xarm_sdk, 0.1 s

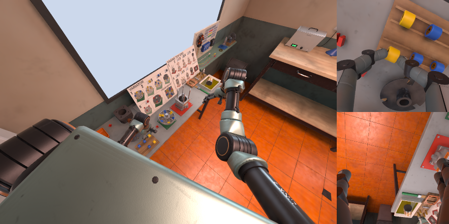R 637 -63 291, 9 2 -100, 2 100 2, 126, tips 0 -75 146, 12 74 147, -12 74 147. L 353 304 60, 0 0 -100, -100 0 0, 26, tips 0 14 145, 12 -16 146, -12 -41 147. Base. Camera 119 31 854, 51 23 -83, 41 -91 0
right.set_servo_cartesian([637.3, -62.5, 291.2, 178.6, 5.3, 178.5])
right.set_gripper_position(850)
right.move_thumb(0.0, -74.9, 145.6)
right.move_index(11.5, 73.6, 146.7)
right.move_middle(-11.5, 73.6, 146.7)
left.set_servo_cartesian([353.1, 303.6, 59.7, -179.9, -0.1, -89.8])
left.set_gripper_position(172)
left.move_thumb(0.0, 14.4, 145.2)
left.move_index(11.5, -15.6, 145.6)
left.move_middle(-11.5, -40.9, 146.6)
base.move(0.0, 0.0, 0.0)

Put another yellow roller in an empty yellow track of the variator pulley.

right.set_servo_cartesian([637.1, -62.6, 291.4, 178.6, 5.3, 178.5])
left.set_servo_cartesian([376.4, 296.0, 104.7, -180.0, -0.2, -102.3])
left.set_gripper_position(73)
left.move_thumb(0.0, 12.2, 145.0)
left.move_index(11.5, -11.9, 144.2)
left.move_middle(-11.5, -41.0, 147.3)
base.move(0.1, -0.1, 0.0)
